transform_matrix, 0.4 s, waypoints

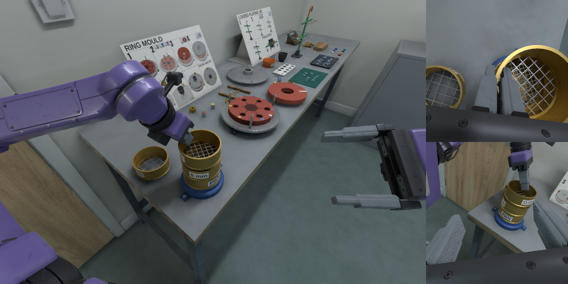R 378 -92 232, -16 95 -26, 87 26 41, 94. L 442 218 143, 49 -10 -87, -21 -98 -1, 9. Base. Head 20 43. Camera 128 28 468, 69 25 -68, 34 -94 0
right matrix: -0.461 0.873 -0.157 0.378 0.160 0.256 0.953 -0.092 0.873 0.414 -0.258 0.232; gripper: 0.094
left matrix: 0.846 -0.208 0.491 0.442 -0.182 -0.978 -0.100 0.218 0.501 -0.005 -0.865 0.143; gripper: 0.009
base: 0.000 0.000 0.000
head: 0.348 0.752

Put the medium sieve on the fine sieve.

right matrix: -0.462 0.873 -0.158 0.377 0.160 0.257 0.953 -0.093 0.872 0.415 -0.258 0.232
left matrix: 0.846 -0.208 0.492 0.441 -0.181 -0.978 -0.102 0.218 0.502 -0.003 -0.865 0.137; gripper: 0.000
